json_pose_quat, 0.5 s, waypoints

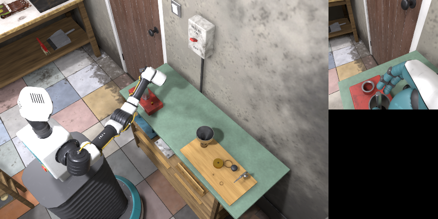R 654 58 189, -36 44 -82, 83 55 -7, 30, tips 15 24 125, 24 69 125, 7 69 125, -10 41 65, -22 40 58. Base. Camera -76 -873 1496, 40 43 -81, 66 -75 -7
{"arm": {"position": [0.654, 0.058, 0.189], "rotation": [0.275, -0.459, -0.837, -0.112], "gripper": 0.030, "thumb": [0.015, 0.024, 0.125], "index": [0.024, 0.069, 0.125], "middle": [0.007, 0.069, 0.125], "ring": [-0.010, 0.041, 0.065], "little": [-0.022, 0.040, 0.058]}, "base": [0.000, 0.000, 0.000]}

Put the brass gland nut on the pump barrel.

{"arm": {"position": [0.672, 0.032, 0.220], "index": [0.024, 0.070, 0.125], "ring": [-0.010, 0.040, 0.066], "little": [-0.021, 0.039, 0.060]}}
